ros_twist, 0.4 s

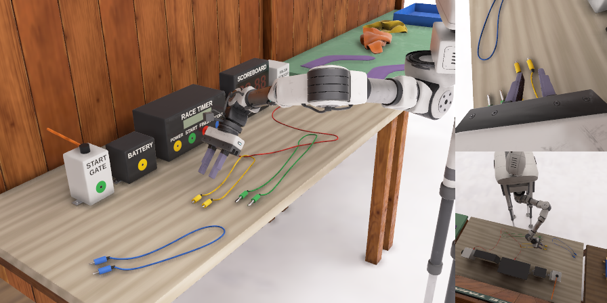R 807 164 70, 32 61 -73, 89 -46 1, 30. Base. Camera 400 1401 781, 24 -86 -45, -97 -25 -4

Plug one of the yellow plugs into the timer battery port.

twist: {linear: {x: 0.027, y: 0.051, z: -0.059}, angular: {x: -0.02, y: -0.01, z: 0.25}}
gripper: {position: 0.030}
cmd_vel: {linear: {x: 0.000, y: 0.000}, angular: {z: 0.000}}
